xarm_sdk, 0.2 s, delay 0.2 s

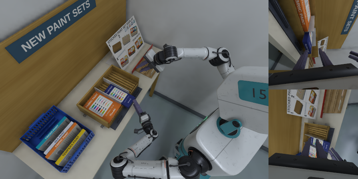R 615 39 328, 53 22 -82, -76 -31 -57, 22. L 524 136 91, 97 -23 -10, 11 4 99, 50. Base. Camera 191 470 1057, 38 -36 -85, -62 -79 5
right.set_servo_cartesian([614.6, 39.3, 327.6, -145.0, 0.1, -68.0])
right.set_gripper_position(146)
left.set_servo_cartesian([524.2, 136.0, 91.2, 95.5, 3.7, 77.0])
left.set_gripper_position(330)
base.move(0.0, 0.0, 0.0)

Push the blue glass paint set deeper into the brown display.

right.set_servo_cartesian([614.5, 39.5, 327.8, -145.0, -0.1, -67.9])
left.set_servo_cartesian([550.5, 138.3, 96.5, 96.4, 4.4, 76.9])
